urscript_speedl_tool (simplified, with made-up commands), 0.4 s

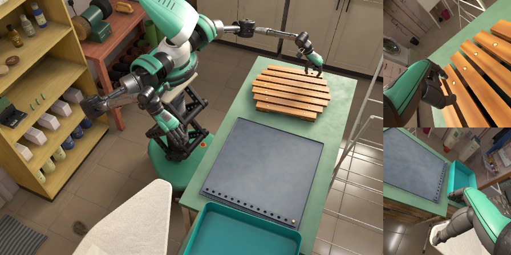R -148 1178 934, 0 100 0, 80 0 -60, 96, tips 15 -12 123, 21 106 124, 4 106 125, -12 107 122, -28 104 102. L 599 1375 1490, -3 100 0, -90 -3 43, 27, tips 15 -19 125, 14 -79 126, 6 -44 74, -10 -40 66, -21 -39 59. Base. Camera 1449, -5 77 63, 100 6 0

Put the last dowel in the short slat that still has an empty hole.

right: speedl(in_tool([0.000, 0.000, 0.000, 0.00, 0.00, 0.00]), a=5)
right: rq_move(0)
right: set_thumb([0.000, 0.000, 0.000])
right: set_index([0.000, 0.000, 0.000])
right: set_middle([0.000, 0.000, 0.000])
right: set_ring([0.000, 0.000, 0.000])
right: set_little([0.000, 0.000, 0.000])
left: speedl(in_tool([-0.001, -0.005, -0.019, 0.06, 0.00, 0.01]), a=5)
left: rq_move(187)
left: set_thumb([0.000, 0.000, 0.000])
left: set_index([0.001, 0.006, 0.000])
left: set_middle([0.000, 0.000, 0.000])
left: set_ring([0.000, 0.000, 0.000])
left: set_little([0.000, 0.000, 0.000])
set_base([-0.001, -0.001, -0.002])
